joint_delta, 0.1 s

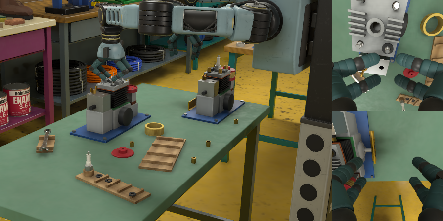R joints 94 36 -93 96 93 -89 55, 491 -126 208, 0 -1 -100, 100 7 0, 75, tips 19 -45 131, 19 46 131, -19 46 131, -19 -45 131. L joints 96 49 -102 84 -85 83 -131, 537 276 174, 0 0 -100, -97 -25 0, 20, tips 19 18 109, 19 -18 109, -19 -18 109, -19 18 109. Torso joints 708. Base. Camera -489 1617 648, 49 -81 -32, -85 -53 3

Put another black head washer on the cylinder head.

R500500500500500500500499t500500500i500500500m500500500r500499500 L503504501503501504505501t500501500i500499500m500499500r500500500 B500500500
